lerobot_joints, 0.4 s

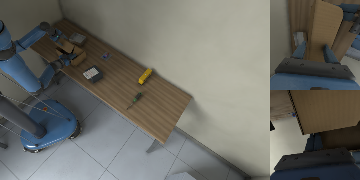R joints -39 -4 73 -104 -43 116, 531 -43 123, 99 -5 -12, 5 100 4, 6. L joints -21 8 106 -9 -90 109, 540 71 204, 43 -1 -90, -90 0 -43, 60. Torso joints 801. Base. Camera -37 -975 1251, 46 23 -86, 58 -81 10
{"right_j1.pos": -38.7, "right_j2.pos": -3.9, "right_j3.pos": 72.6, "right_j4.pos": -103.5, "right_j5.pos": -42.6, "right_j6.pos": 116.3, "right_grip.pos": 6, "left_j1.pos": -21.5, "left_j2.pos": 7.7, "left_j3.pos": 106.3, "left_j4.pos": -8.8, "left_j5.pos": -89.7, "left_j6.pos": 109.3, "left_grip.pos": 64, "t1.pos": 800.6, "forward.pos": 0.0, "left.pos": 0.0, "turn_left.pos": 0.0}

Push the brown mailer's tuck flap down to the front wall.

{"right_j1.pos": -38.6, "right_j2.pos": -3.7, "right_j3.pos": 72.5, "right_j4.pos": -103.2, "right_j5.pos": -42.5, "right_j6.pos": 116.0, "right_grip.pos": 23, "left_j1.pos": -21.5, "left_j2.pos": 7.7, "left_j3.pos": 106.0, "left_j4.pos": -9.0, "left_j5.pos": -89.4, "left_j6.pos": 109.4, "left_grip.pos": 51, "t1.pos": 800.4, "forward.pos": -0.1, "left.pos": 0.0, "turn_left.pos": 0.0}
